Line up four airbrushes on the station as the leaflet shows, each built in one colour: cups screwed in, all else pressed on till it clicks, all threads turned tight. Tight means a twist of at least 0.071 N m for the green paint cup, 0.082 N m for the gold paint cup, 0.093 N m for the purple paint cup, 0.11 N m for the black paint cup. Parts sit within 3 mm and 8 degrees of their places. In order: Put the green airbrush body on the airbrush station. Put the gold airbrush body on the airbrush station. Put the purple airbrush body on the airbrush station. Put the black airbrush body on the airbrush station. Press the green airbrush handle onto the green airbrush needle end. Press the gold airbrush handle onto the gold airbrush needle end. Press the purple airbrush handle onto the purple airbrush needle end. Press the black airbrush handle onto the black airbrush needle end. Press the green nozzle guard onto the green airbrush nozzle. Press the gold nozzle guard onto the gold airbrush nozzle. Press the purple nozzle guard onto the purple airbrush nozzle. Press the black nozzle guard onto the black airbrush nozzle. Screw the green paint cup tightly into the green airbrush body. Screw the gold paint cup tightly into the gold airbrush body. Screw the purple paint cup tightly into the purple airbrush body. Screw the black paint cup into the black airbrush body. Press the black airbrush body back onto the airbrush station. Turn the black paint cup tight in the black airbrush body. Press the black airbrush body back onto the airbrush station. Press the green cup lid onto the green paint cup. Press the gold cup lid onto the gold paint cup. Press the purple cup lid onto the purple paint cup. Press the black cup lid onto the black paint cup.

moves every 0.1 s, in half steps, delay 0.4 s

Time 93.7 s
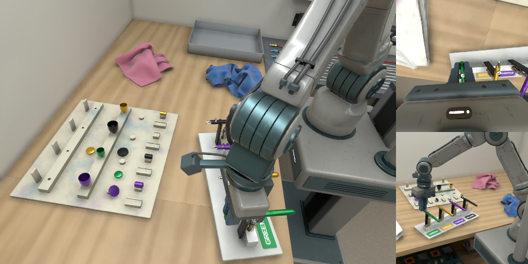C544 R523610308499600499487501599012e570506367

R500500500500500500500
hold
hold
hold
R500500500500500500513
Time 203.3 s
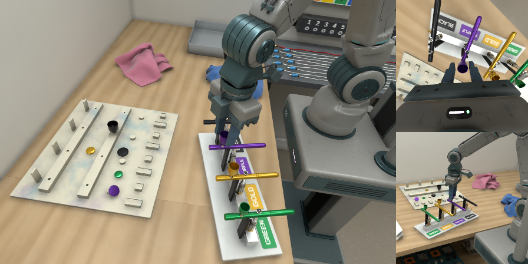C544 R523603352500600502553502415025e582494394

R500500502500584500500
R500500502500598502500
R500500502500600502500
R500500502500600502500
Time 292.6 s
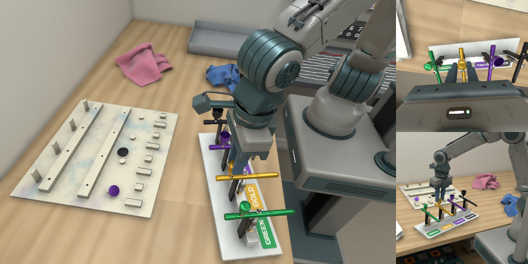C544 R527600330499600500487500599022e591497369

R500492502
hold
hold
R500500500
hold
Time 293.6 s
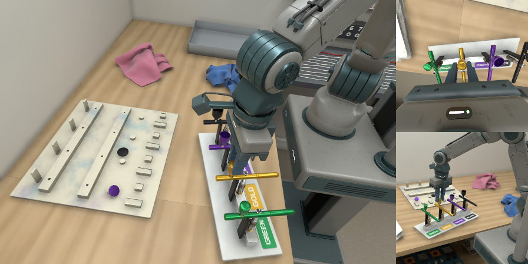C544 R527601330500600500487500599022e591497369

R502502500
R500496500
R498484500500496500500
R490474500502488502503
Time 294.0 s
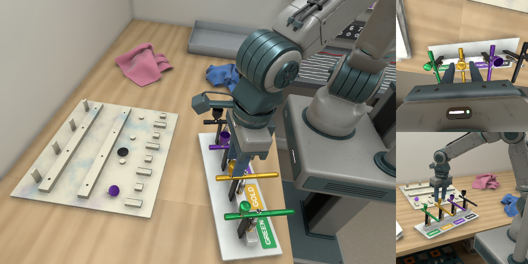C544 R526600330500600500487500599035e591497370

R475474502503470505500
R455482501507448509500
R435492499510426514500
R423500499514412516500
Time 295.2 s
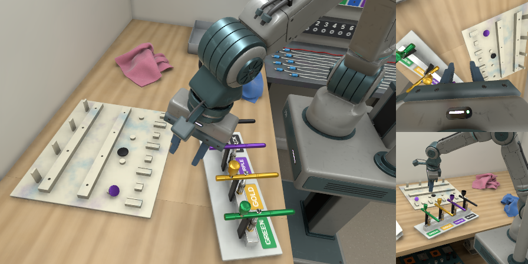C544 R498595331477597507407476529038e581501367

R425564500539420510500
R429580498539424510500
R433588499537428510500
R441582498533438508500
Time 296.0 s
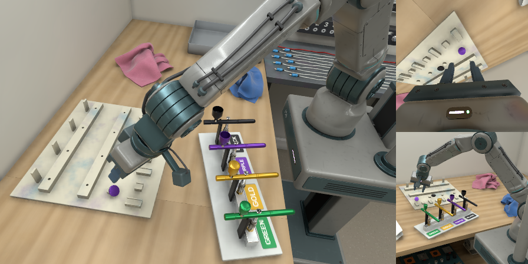C544 R468612331454588512443481420038e561515360

hold
hold
hold
R502506500
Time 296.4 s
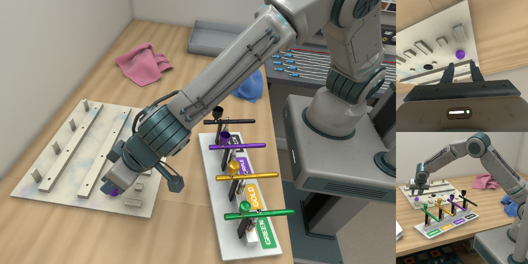C544 R461622331449585512466492406038e555522357

R504516501
R506528499
R506532499
R504530501
R500524502500500502500
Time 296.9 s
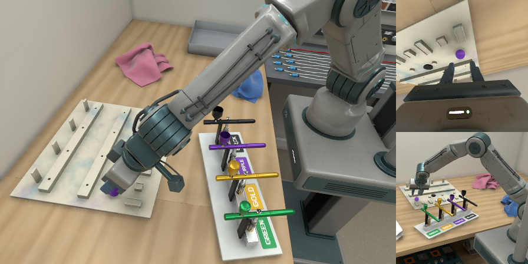C544 R461622331448585512465492407038e556522357

R496516501
R496510501
hold
hold
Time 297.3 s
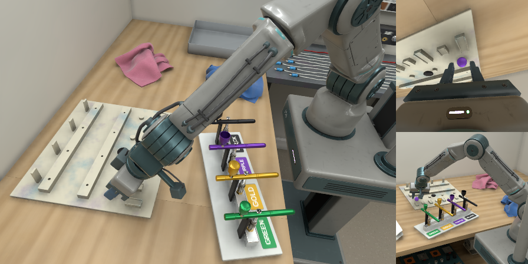C544 R462627331448585512465492407038e555524355

R500500500500500500462
hold
hold
hold
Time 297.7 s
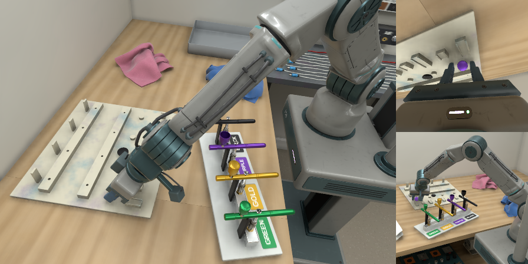C544 R462631331448584512465492407038e554526354

R500498500
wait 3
R500494500
R500486500
R504470503496504499500
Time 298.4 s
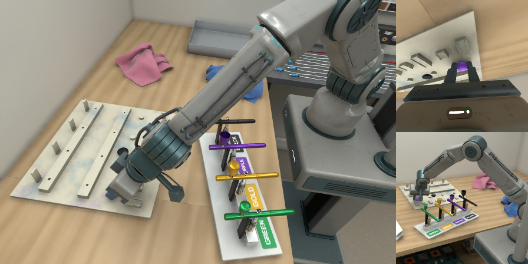C544 R462631331448584512465492407025e554526354

R511454506494512499500
R525434510486526498500e531458519
R538422512476540498500e545448524
R549414520466554496500e553440533
R559412524460564495500e560438540
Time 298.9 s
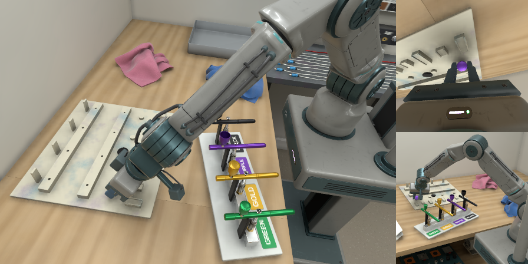C544 R462628331448585511465491407025e555524355

R565416523458570495500e562440541
R569428524458574495500
R571452526459578493500
R572474528459582491500
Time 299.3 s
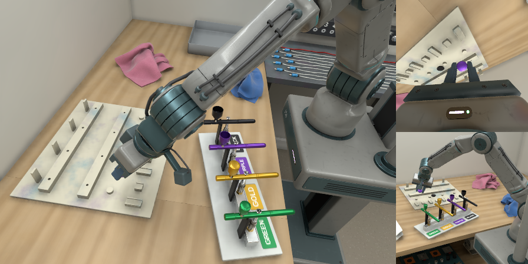C544 R469612334452587511441477422025e563514360

R575490527459584491500
R577498527461586492500
R576500529463588490500
R576500529465590488500
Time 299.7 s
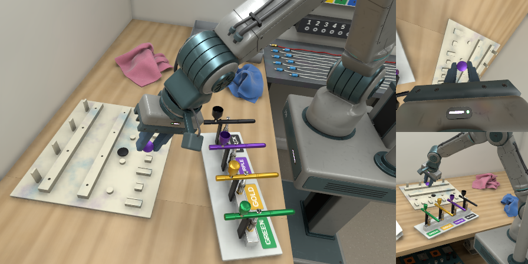C544 R483598338459591508412462471025e577502368

R576500529468590487500
R577498527470590487500
R573496526472588487500
R569496526474582488500
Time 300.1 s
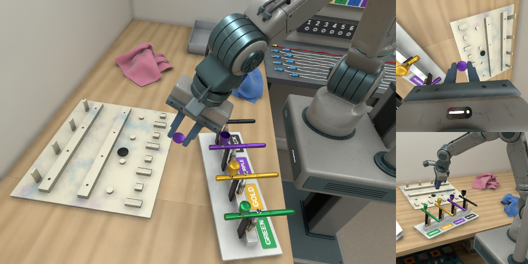C544 R499597344467594504413468538025e587497374

R553496521479564490500
R537498512487544494500
R517500505493524495500
R506500503
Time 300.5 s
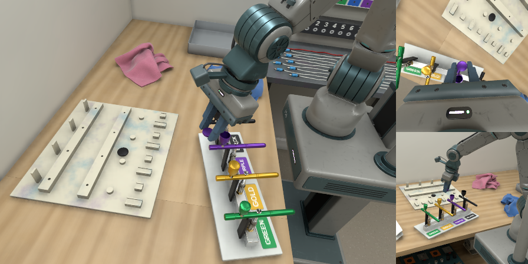C544 R515596349476597501453488588025e596493381

hold
hold
R500506500
R500514500
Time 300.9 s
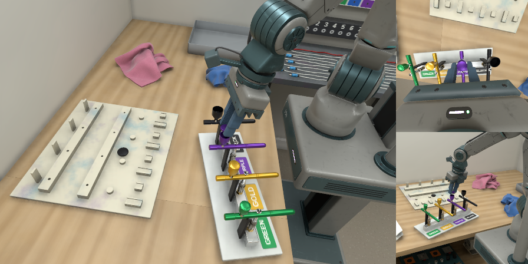C544 R523596352481598498486500599025e600491387

R500518500
R500518500
R502518500
R502516500
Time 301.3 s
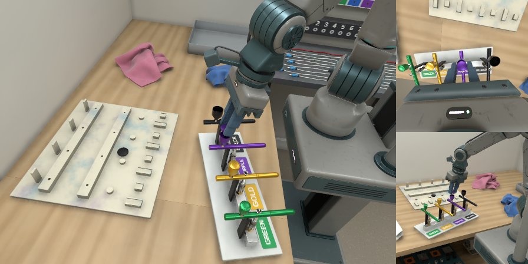C544 R523596352481598497487500599025e600491387

R500516502
R500518502502500500500
R502512502
R502506502
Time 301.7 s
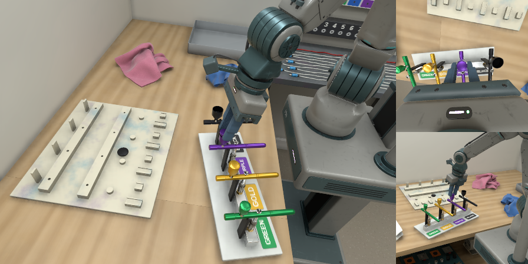C544 R523600352481598497487500599025e599491385

R502500502
R502494502
hold
hold
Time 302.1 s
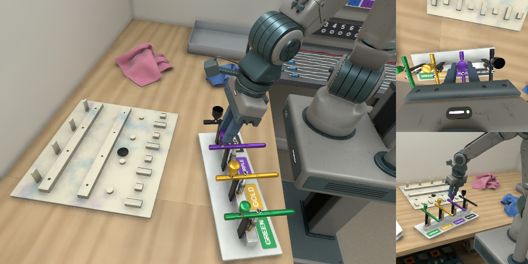C544 R523601352480598497486500599025e598491385

R502498500
hold
hold
hold
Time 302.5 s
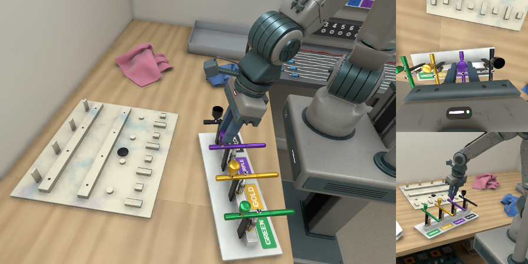C544 R523601352480598498486499599025e599492385

R500500500
hold
hold
hold
R500500500500500500513
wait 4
R500492502
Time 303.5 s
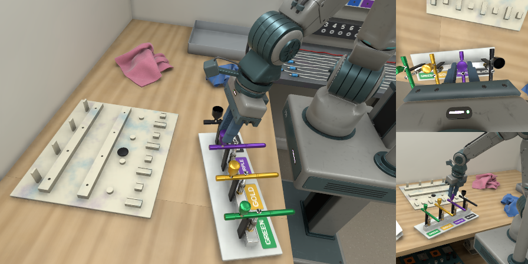C544 R523601352480598498487499599026e598491385

R497480504498502500503
R481474505498506498500
R461476506499514496500
R436486508497522493500
R415496510495530491500
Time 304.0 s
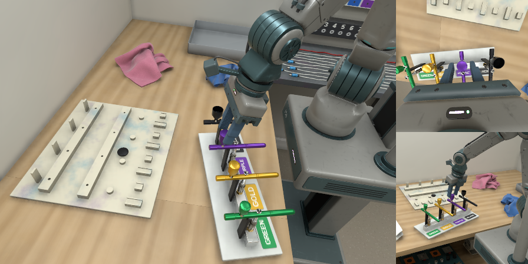C544 R523600352481598498487499599038e599491385

R400502514495534491500
R394504513497536491500
R396504515497538491500
R396506515497536491500
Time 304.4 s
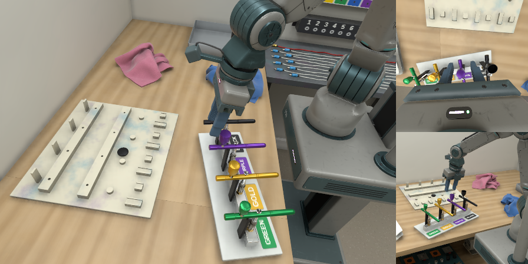C544 R514595353484599498499502600041e595492383

R400516514497534491500
R409532511499532492500
R419554511499530494500e416570468
R427576510499526496500
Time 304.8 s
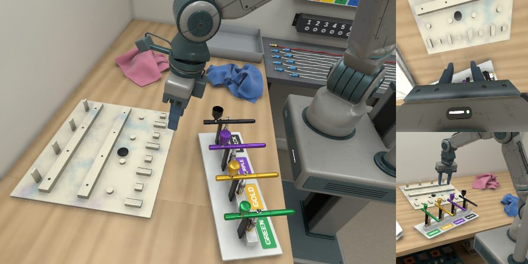C544 R492596357490600499525503597041e579500372

R436586510501522496500
R440586508501520496500
R450572506501518496500
R463554504498514498500
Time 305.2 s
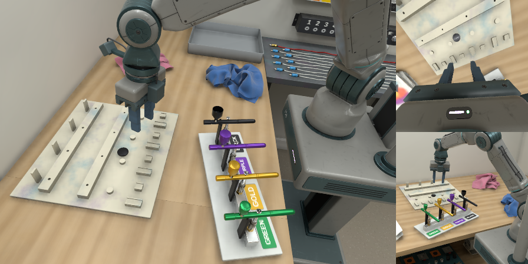C544 R474604359496600500547502588041e560513366

R479530503500508500500
R491512503
hold
hold
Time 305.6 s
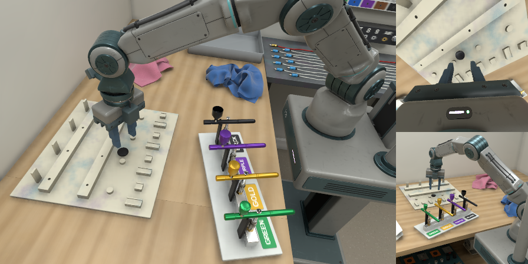C544 R462621361500600501559499581041e545529363

hold
R500500500
R500506500
R500514500
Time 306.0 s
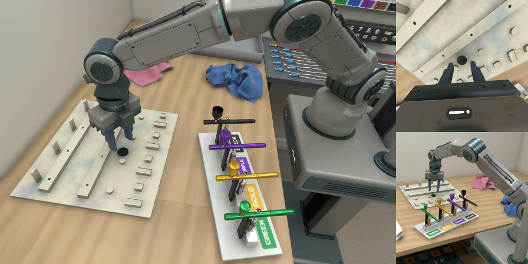C544 R460623362500600501560499580041e542533363

R500526500
R500532500
R500530500
R500524500
R500516500
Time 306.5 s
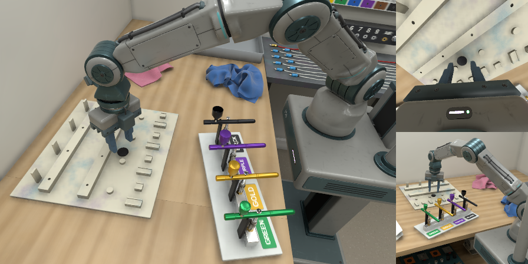C544 R460625361500600501560499580041e542533363

R500512500
hold
hold
R500500502500500500460
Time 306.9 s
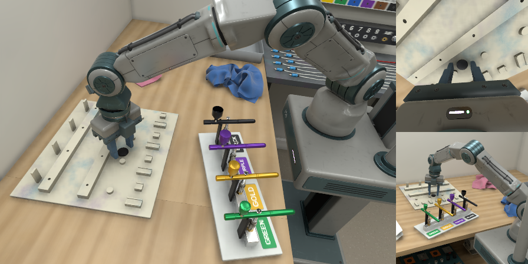C544 R460631361500600501560499580041e541536363

hold
hold
hold
hold
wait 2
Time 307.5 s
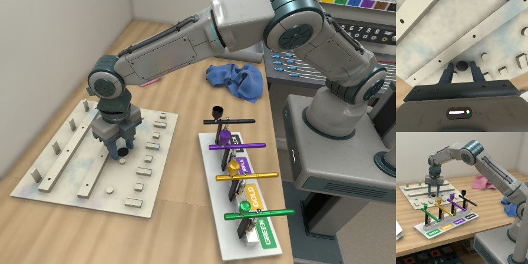C544 R460632362500600501560499580041e540536363

R502498500
hold
hold
R500500500
hold
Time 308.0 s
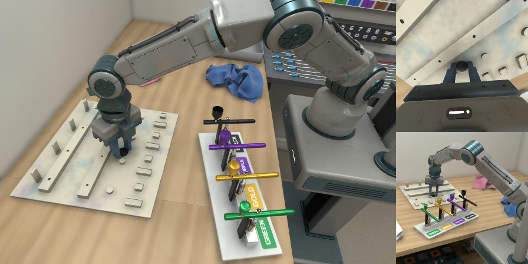C544 R460632362500600501560499580028e540536363

hold
R500494500
R500486500
R504470501
R510454502498496500500
R521436506498492500500
